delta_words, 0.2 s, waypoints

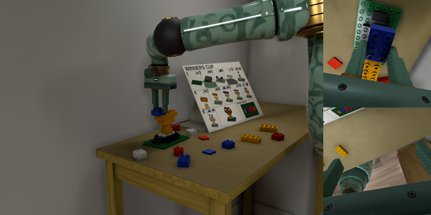R 536 -54 1379, 0 100 0, 81 0 58, 110. L -8 206 1015, -1 100 0, -78 0 62, 30. Base. Camera 1134, 0 19 98, 100 2 0

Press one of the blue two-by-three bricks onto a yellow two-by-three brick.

R left 1 down 1 away 1 tipaway 0 L down 3 tipaway 0 close 30 B500500500
